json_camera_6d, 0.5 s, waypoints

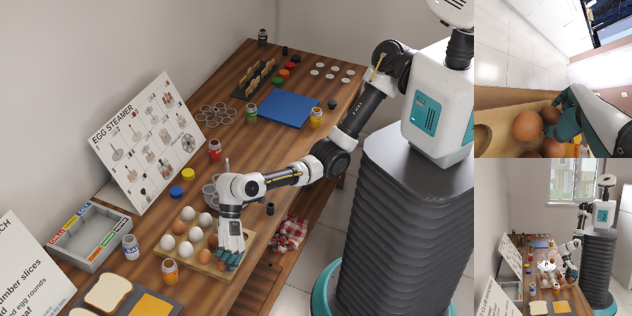R -35 296 1505, -37 78 51, 37 62 -69, 22, tips 15 21 124, 15 72 125, 7 43 67, -9 40 59, -21 41 54. Base. Camera 1268, -1 -74 -67
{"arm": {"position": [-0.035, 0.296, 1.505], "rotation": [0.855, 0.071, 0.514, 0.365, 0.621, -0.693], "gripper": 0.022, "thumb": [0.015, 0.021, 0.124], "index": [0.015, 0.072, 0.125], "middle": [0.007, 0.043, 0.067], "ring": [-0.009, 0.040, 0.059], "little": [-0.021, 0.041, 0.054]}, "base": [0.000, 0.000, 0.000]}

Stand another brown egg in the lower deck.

{"arm": {"position": [-0.033, 0.242, 1.477], "rotation": [0.855, 0.071, 0.514, 0.365, 0.622, -0.693], "gripper": 0.007, "thumb": [0.016, 0.034, 0.122], "index": [0.017, 0.058, 0.122], "middle": [0.007, 0.044, 0.063], "ring": [-0.010, 0.042, 0.057], "little": [-0.021, 0.042, 0.051]}, "base": [0.000, 0.000, 0.000]}
